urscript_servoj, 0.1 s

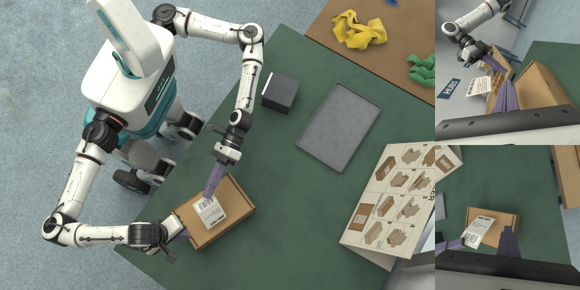R joints 108 85 -79 104 107 -95 54, 424 -405 960, 30 26 -92, -45 -81 -37, 0. L joints 96 9 -93 86 138 -22 -105, 435 -262 987, -4 -95 -31, -48 29 -83, 0. Torso joints 217. Base. Camera 605 -524 2346, -14 30 -94, 91 41 -1
servoj([1.8822, 1.4893, -1.3846, 1.8169, 1.8600, -1.6574, 0.9426]) # right
rq_move(255) # right
servoj([1.6771, 0.1619, -1.6224, 1.5086, 2.4094, -0.3865, -1.8326]) # left
rq_move(255) # left
set_torso([0.217])
set_base([0.000, 0.000, 0.0000])

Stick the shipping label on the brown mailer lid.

servoj([1.6744, 0.1613, -1.6196, 1.5036, 2.4090, -0.3905, -1.8355]) # left
rq_move(254) # left
set_base([0.000, 0.000, 0.0001])
